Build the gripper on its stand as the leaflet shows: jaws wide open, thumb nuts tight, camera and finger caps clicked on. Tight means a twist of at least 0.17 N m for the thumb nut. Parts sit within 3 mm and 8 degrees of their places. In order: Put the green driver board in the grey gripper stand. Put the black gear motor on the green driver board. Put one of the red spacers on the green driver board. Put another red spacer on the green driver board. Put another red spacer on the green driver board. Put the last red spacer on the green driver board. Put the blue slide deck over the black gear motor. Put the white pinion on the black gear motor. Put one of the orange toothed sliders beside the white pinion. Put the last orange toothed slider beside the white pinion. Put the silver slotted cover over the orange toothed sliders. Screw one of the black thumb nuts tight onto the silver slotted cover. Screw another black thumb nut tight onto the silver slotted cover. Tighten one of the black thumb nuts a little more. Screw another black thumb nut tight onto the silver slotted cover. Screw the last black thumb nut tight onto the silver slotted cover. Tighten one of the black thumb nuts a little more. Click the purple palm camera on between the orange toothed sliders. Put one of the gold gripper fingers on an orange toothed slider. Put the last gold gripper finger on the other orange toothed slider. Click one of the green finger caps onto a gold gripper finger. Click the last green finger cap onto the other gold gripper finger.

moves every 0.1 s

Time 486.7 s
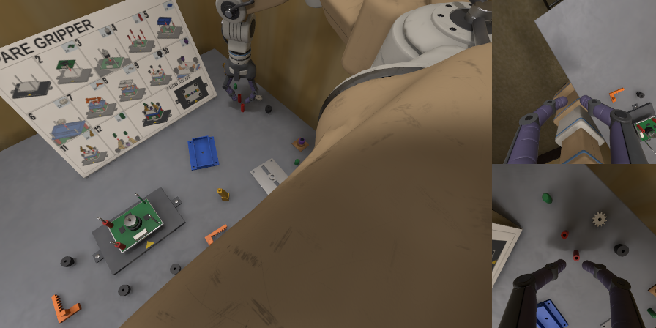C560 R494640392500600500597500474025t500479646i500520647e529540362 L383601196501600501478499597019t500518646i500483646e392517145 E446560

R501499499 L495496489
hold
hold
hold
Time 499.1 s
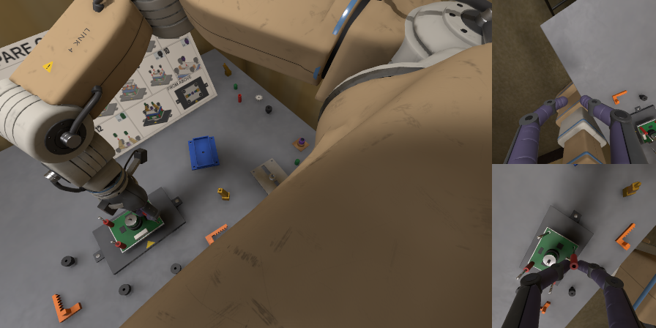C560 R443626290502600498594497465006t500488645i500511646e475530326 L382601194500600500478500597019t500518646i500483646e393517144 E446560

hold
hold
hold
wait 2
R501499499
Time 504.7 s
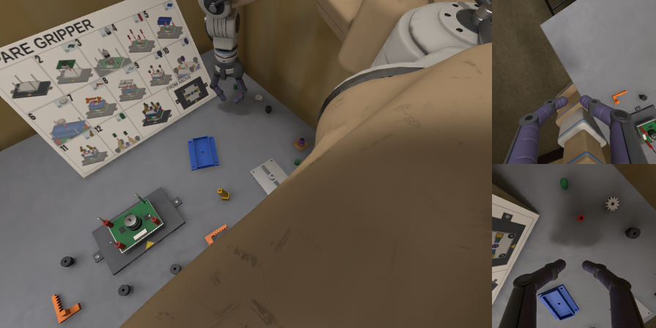C560 R487635390500600499596500473025t500479646i500520646e524537362 L382601193500600500478500597019t500518646i500483646e393517144 E446560

R520506543502499500500
R513508529
R507510516
R503507506
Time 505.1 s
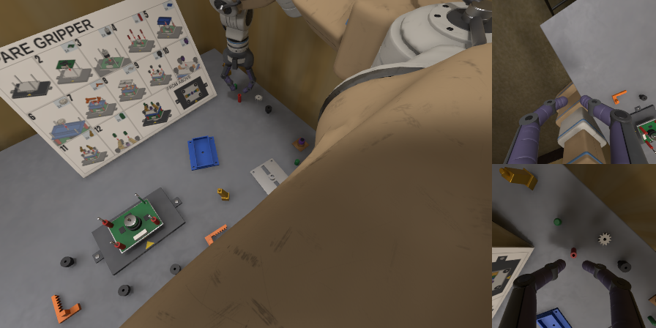C560 R493639403500600499597500474025t500479646i500520646e518543360 L382601193500600500478500597019t500518646i500483646e393517143 E446560

R501502501
hold
hold
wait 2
R501498497
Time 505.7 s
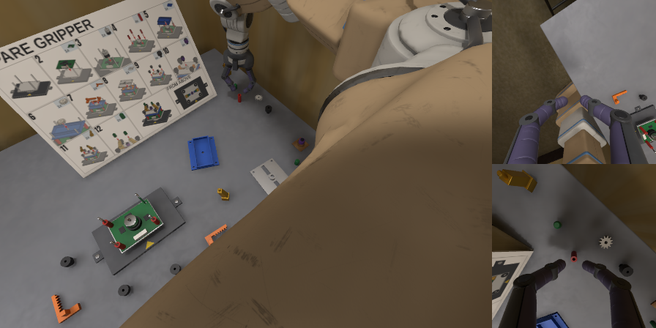C560 R493640404500600500597500474025t500479646i500520646e517544359 L382601193500600500478500597019t500518646i500483646e393517143 E446560

hold
hold
R500498498
hold
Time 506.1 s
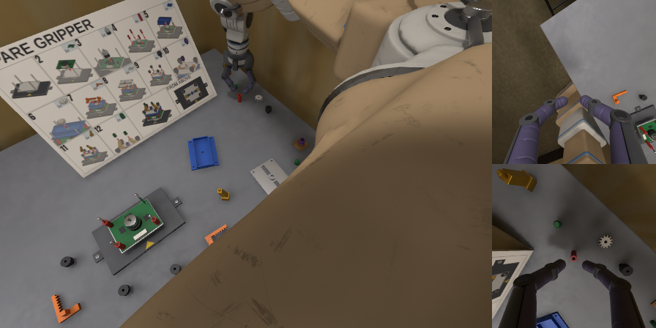C560 R493640403500600500597500474025t500479646i500520646e518544359 L382601193500600500478500597019t500518646i500483646e393517143 E446560

hold
hold
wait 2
R501505498
R501511498500499500500e490516494
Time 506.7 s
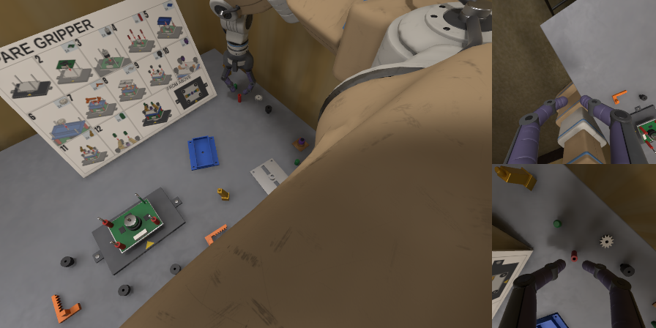C560 R493642403500600500597500474025t500479646i500520646e517545359 L382601193500600500478500597019t500518646i500483646e393517144 E446560

R502514499
R502512499
R501509499
R501506499
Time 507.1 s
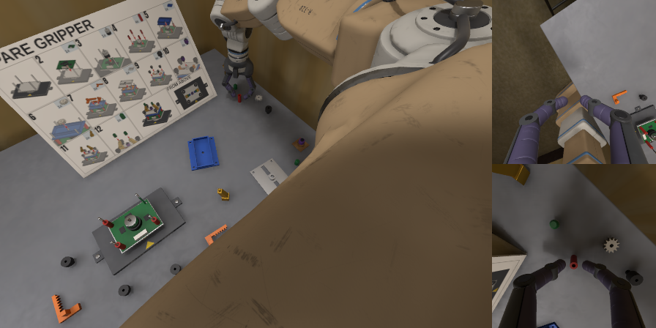C560 R493647404500600500597500475025t500479646i500520646e514551357 L382601193500600500478500597019t500518646i500483646e393517143 E446560

hold
hold
hold
Rt500505500i500496500
hold
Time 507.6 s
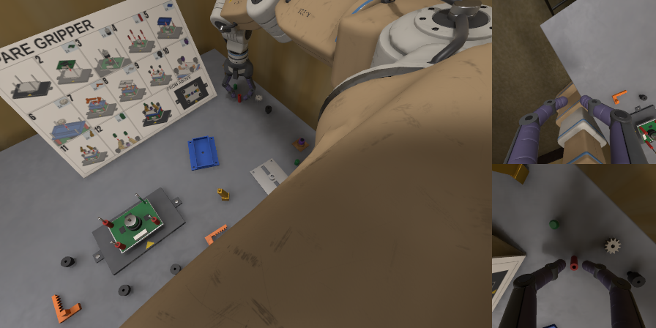C560 R493648404500600500597500475023t500480646i500520646e514552357 L382601193500600500478500597019t500518646i500483646e393517143 E446560

Rt500505500i500496500
Rt500505500i500496500
Rt500505500i500496500
Rt500505500i500496500
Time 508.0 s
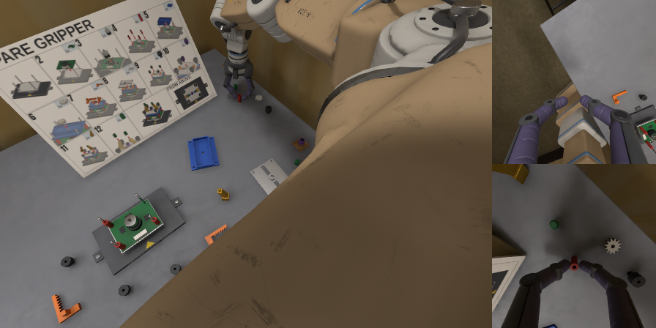C560 R493648404500600500597500475011t500487646i500515646e514552357 L382601193500600500478500597019t500518646i500483646e393517143 E446560

Rt500505500i500496500
Rt500502499i500497499
Rt500507496i500489495
Rt500512494i500481491
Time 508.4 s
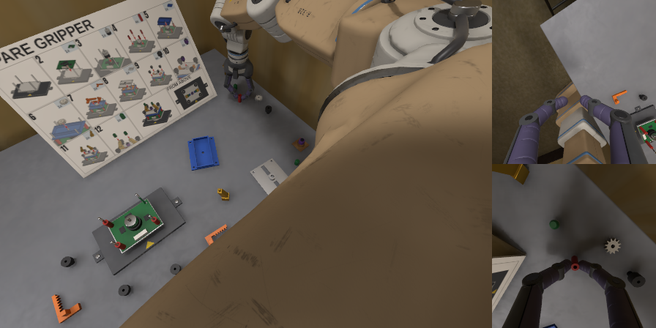C560 R493648404500600500597500475008t500489646i500513646e514552357 L382601193500600500478500597019t500518646i500483646e393517144 E446560

Rt500513494i500480491
Rt500513494
hold
hold
R499487493500501500500
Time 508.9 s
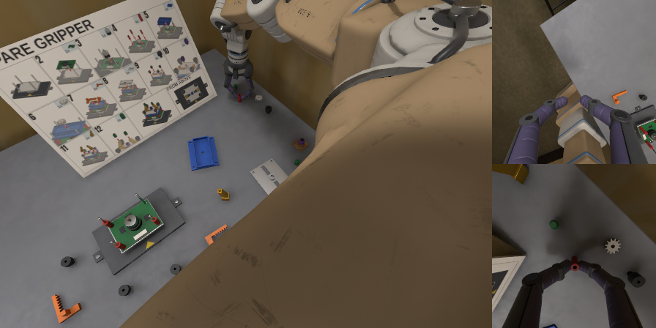C560 R493648404500600500597500475006t500490646i500512646e514552357 L382601193500600500478500597019t500518646i500483646e393517144 E446560

R494477487
R486476473500501500500
R479483460
R474486453500501500500
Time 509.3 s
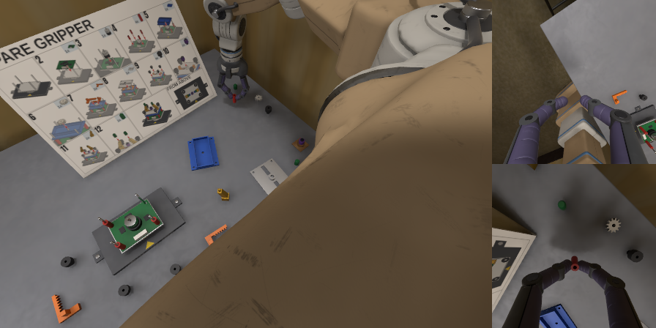C560 R487640394500600501596500474006t500490646i500512646e521542361 L382601193500600500478500597019t500518646i500483646e393517143 E446560

R472487452499502500500
R473487452
R473488451499501500500
R473488452499501500500
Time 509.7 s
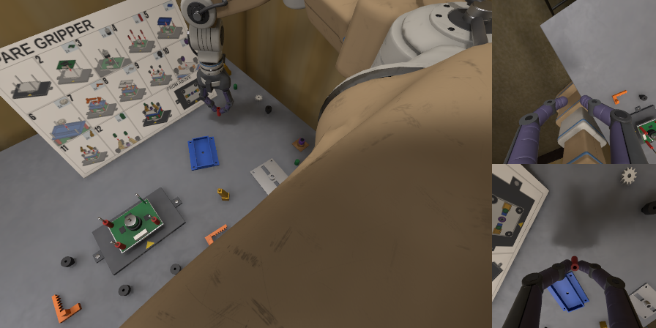C560 R475635375500600501596500472006t500490646i500512646e521540361 L382601193500600500478500597019t500518646i500483646e393517144 E446560

R472488452499502500500
R472487452e473496492
R473487452499501500500e471494490
R473488453499501500500e468492487
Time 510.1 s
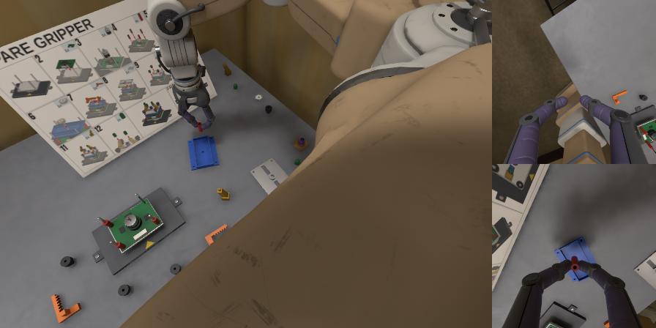C560 R463630355500600501595500470006t500490646i500512646e512537358 L382601193500600500478500597019t500518646i500483646e393517144 E446560

R473488454500502500500e465491484
R473488452e462487480
R474488453499501500500e464487478
R473487452499501500500
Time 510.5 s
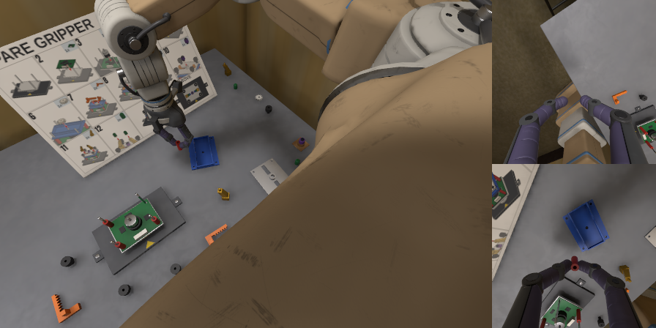C560 R452626336500600501595500468006t500490646i500512646e498532351 L382601193500600500478500597019t500518646i500483646e393517144 E446560

R473488453499502500500e465492471
R473488453e465488467
R473488454
R476488457500501501500
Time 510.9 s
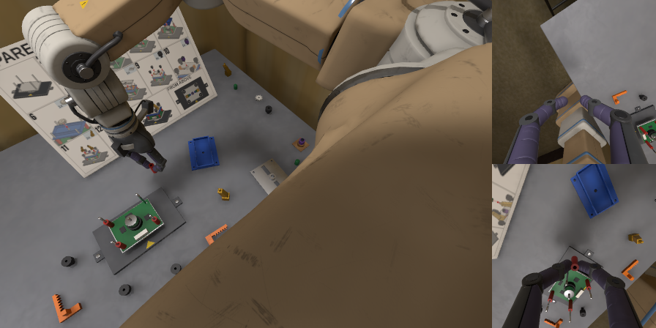C560 R440622316500600500594500466006t500490646i500512646e483529338 L382601194500600500478500597019t500518646i500483646e393518144 E446560

R479491462500502500500e476492467
R484496472
R490501482
R497502492499500501500
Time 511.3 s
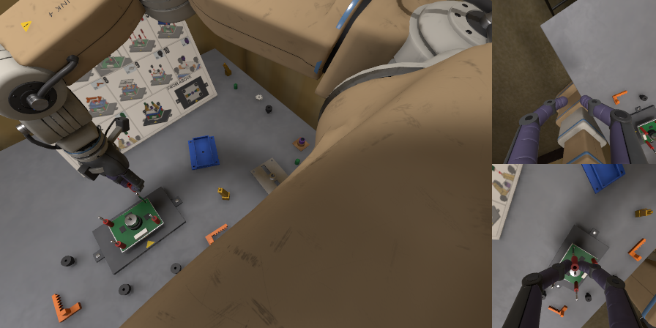C560 R433620304501600500593500464006t500490646i500512646e476527327 L382601194500600500478500597019t500518646i500483646e394517144 E446560

hold
R502499501500500501500
hold
hold
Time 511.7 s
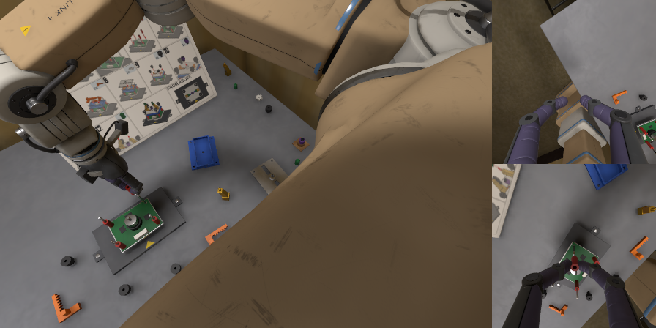C560 R432620303500600500593500464006t500490646i500512646e476527327 L382601194500600500478500597019t500518646i500483646e393517144 E446560

hold
hold
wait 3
R502499501
R503499502
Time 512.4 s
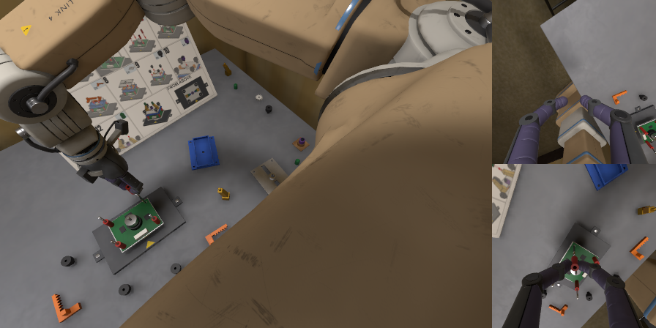C560 R432620304500600500593500464006t500490646i500512646e476527327 L382601194500600500478500597019t500518646i500483646e393517144 E446560

hold
hold
R501499500
hold
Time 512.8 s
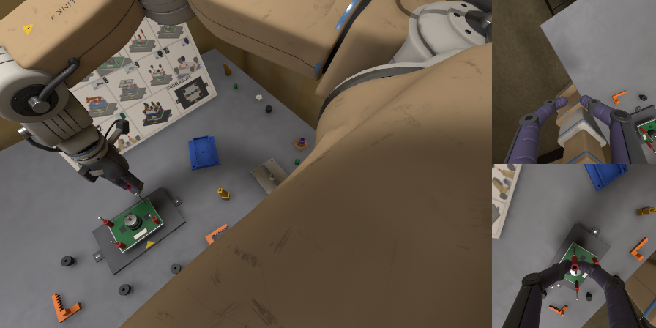C560 R433620304500600500593500464006t500490646i500512646e476527327 L382601194500600500478500597019t500518646i500483646e393517144 E446560

hold
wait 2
R501503500499500499500
R500507500499500498500
R500506500
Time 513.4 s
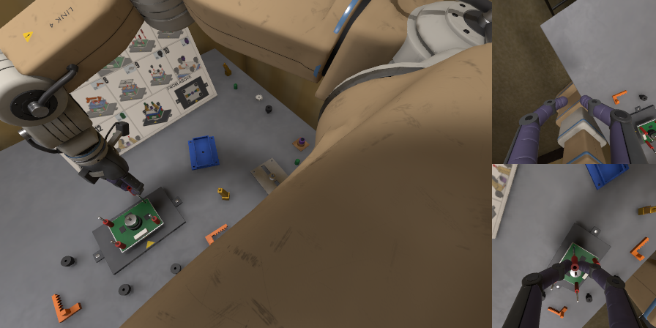C560 R432623304502600499593498464006t500490646i500512646e475528326 L382601194500600500478500597019t500518646i500483646e393517144 E446560

hold
hold
hold
R501500500
R501502500
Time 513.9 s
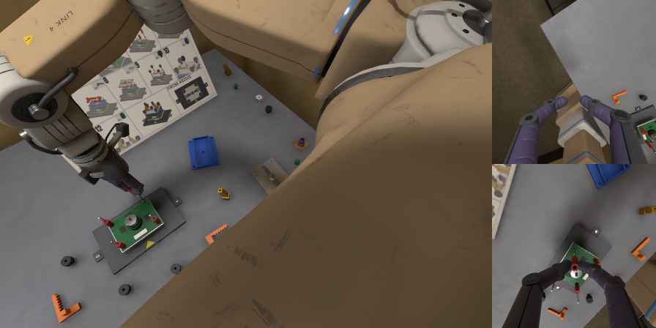C560 R432623304502600499593498464006t500490646i500512646e475529326 L382601194500600500478500597019t500518646i500483646e393517144 E446560

R502503500
R502504500
R502504500
R502498500
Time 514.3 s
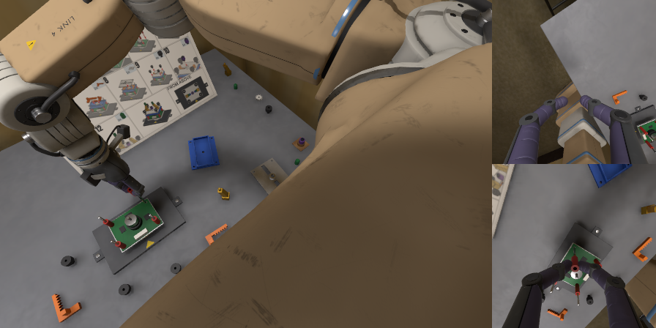C560 R432624304501600499593498464006t500490645i500512646e475530326 L382601194500600500478500597019t500518646i500483646e393517144 E446560

hold
hold
hold
R502499500
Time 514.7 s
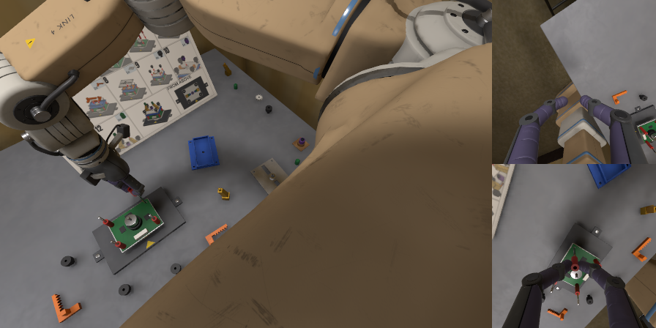C560 R432624304502600499593498464006t500490645i500512646e475530326 L382601194500600500478500597019t500518646i500483646e393517144 E446560

hold
hold
R501498500499500500500
R501498501
R501498501499500500500
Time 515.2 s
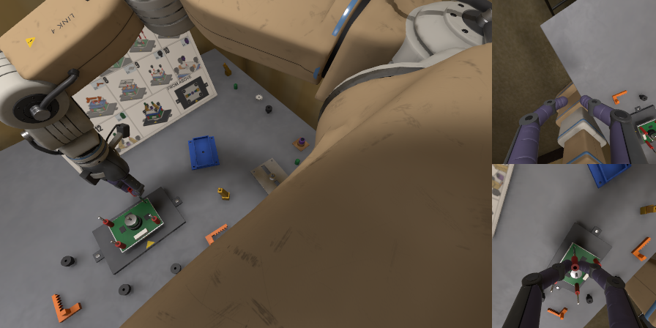C560 R432624304502600498593498464006t500490645i500512646e475530326 L382601194500600500478500597019t500518646i500483646e393517144 E446560

hold
hold
hold
R501501500
R501502500
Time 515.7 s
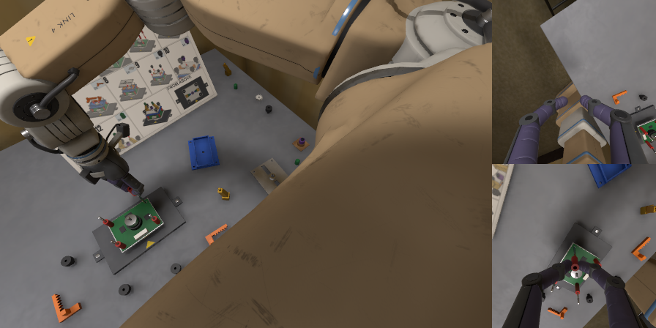C560 R432624304502600498593498464006t500490645i500512646e475530326 L382601194500600500478500597019t500518646i500483646e393517144 E446560

R502503500
R502499500
hold
hold
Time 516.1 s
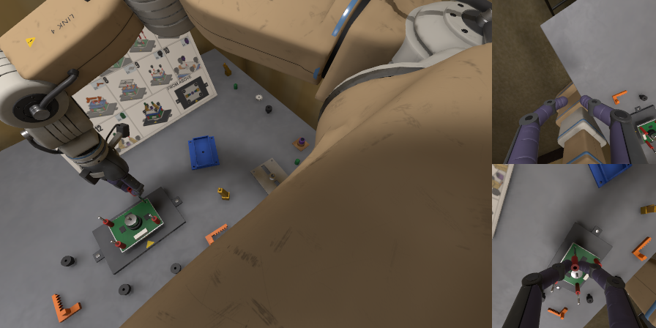C560 R432624304502600498593498464006t500490645i500512646e475530326 L382601194500600500478500597019t500518646i500483646e393517144 E446560

hold
R502499500
hold
hold
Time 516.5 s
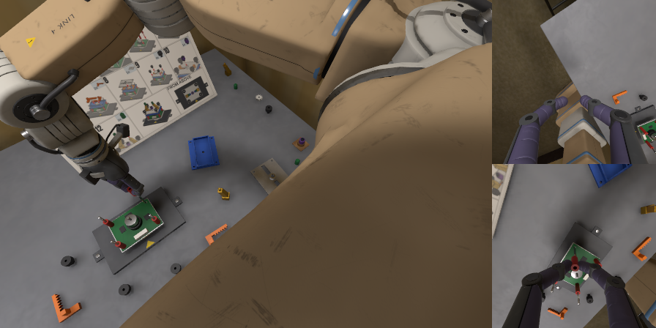C560 R432624304502600498593498464006t500490645i500512646e475530326 L382601194500600500478500597019t500518646i500483646e393517144 E446560

R503498501499500501500
R504497501
R504497501499500501500
hold
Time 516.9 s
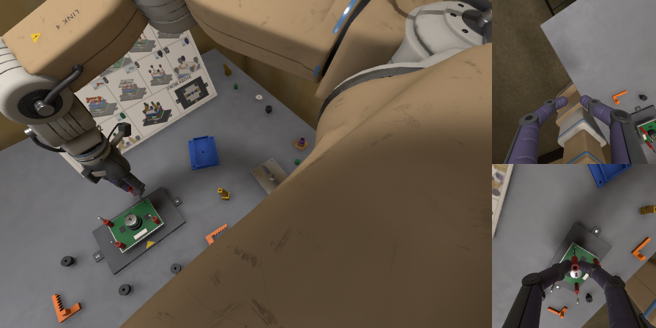C560 R432623304501600497593498465006t500490645i500512646e476530327 L382601194500600500478500597019t500518646i500483646e393517144 E446560

hold
hold
R501500500
R501502500
R502503500
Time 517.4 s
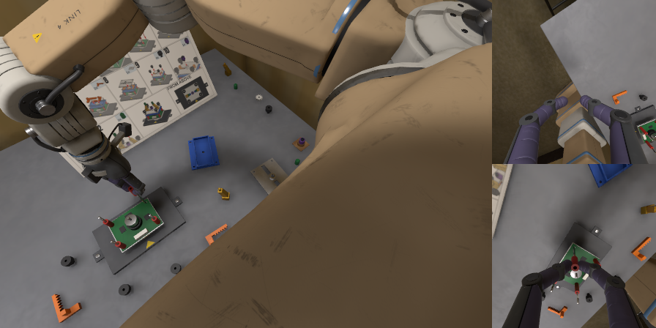C560 R432624304501600497593498465006t500490645i500512646e476530327 L382601194500600500478500597019t500518646i500483646e393517144 E446560

R502503500
R502503500
R501503500
hold
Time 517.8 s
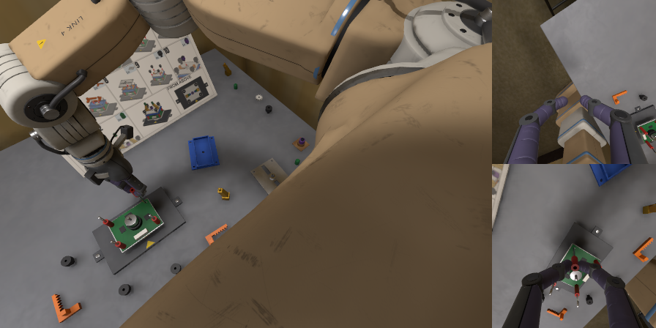C560 R432626304501600497593498464006t500490645i500512646e476531327 L382601194500600500478500597019t500518646i500483646e393517144 E446560

R502500500
hold
hold
R501500501
